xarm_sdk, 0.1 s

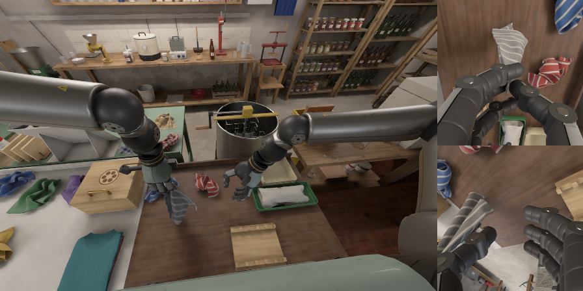R 390 -90 259, -2 45 -89, -55 -75 -36, 30, tips 0 -25 145, 23 22 147, 0 23 146, -23 23 147. L 393 137 326, 0 1 -100, 100 0 0, 0, tips 0 8 145, 23 5 144, 0 -10 149, -23 4 144. Base. Camera 135 -10 777, 68 -7 -73, -11 -99 0
right.set_servo_cartesian([390.5, -90.3, 258.6, -158.1, 15.4, -30.3])
right.set_gripper_position(203)
right.move_thumb(0.0, -24.7, 144.9)
right.move_index(23.0, 22.4, 146.6)
right.move_middle(0.0, 23.1, 146.5)
right.move_ring(-23.0, 22.7, 146.8)
left.set_servo_cartesian([393.0, 136.6, 326.1, 179.8, -0.5, 90.0])
left.set_gripper_position(1)
left.move_thumb(0.0, 8.0, 145.4)
left.move_index(23.0, 5.5, 144.2)
left.move_middle(0.0, -9.9, 148.6)
left.move_ring(-23.0, 4.0, 144.0)
base.move(0.0, 0.0, 0.0)

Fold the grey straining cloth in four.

right.set_servo_cartesian([391.2, -92.2, 246.1, -157.9, 20.6, -35.7])
right.set_gripper_position(204)
right.move_thumb(0.0, -24.9, 144.8)
right.move_index(23.0, 22.7, 146.7)
right.move_middle(0.0, 23.2, 146.4)
right.move_ring(-23.0, 22.8, 146.8)
left.set_servo_cartesian([393.7, 131.2, 328.5, 179.8, -0.4, 89.9])
left.move_thumb(0.0, -3.9, 139.6)
left.move_index(23.0, 5.8, 144.0)
left.move_middle(0.0, 2.6, 143.8)
left.move_ring(-23.0, 4.0, 143.6)
base.move(0.2, -0.1, 0.0)
